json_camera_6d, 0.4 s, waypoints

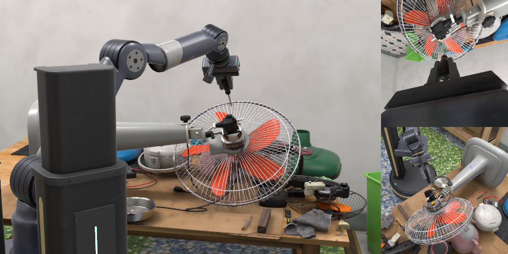R 117 -136 1774, 22 55 80, -97 2 25, 21. Camera 683, 1 -98 -22
{"arm": {"position": [0.117, -0.136, 1.774], "rotation": [-0.124, 0.832, -0.541, -0.967, 0.020, 0.253], "gripper": 0.021}}

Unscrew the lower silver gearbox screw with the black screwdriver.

{"arm": {"position": [0.144, -0.122, 1.761], "rotation": [-0.826, 0.547, -0.134, -0.508, -0.621, 0.597], "gripper": 0.000}}
